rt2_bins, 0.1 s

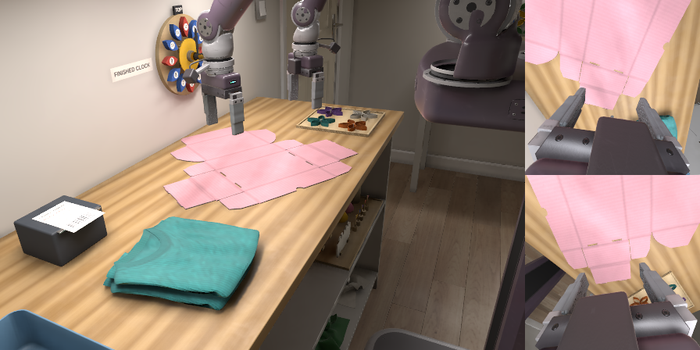R 464 -134 166, 1 0 -100, 86 -51 1, 94. L 567 122 165, -1 0 -100, -92 40 1, 94. Base. Camera 46 940 492, 41 -80 -43, -89 -45 -3

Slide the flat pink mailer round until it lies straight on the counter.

0 128 128 128 128 128 128 0 129 129 128 129 128 125 0 128 128 128
